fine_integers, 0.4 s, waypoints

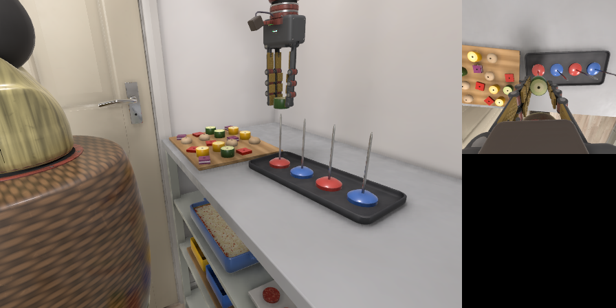R 554 -151 189, 1 0 -100, -24 -97 0, 37. Camera -20 -510 279, 69 65 -33, 68 -74 -3
55445,-15105,18919,-31191,3732,-173,3733

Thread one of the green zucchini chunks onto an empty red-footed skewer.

55631,-14906,11011,-31167,3934,-149,3377
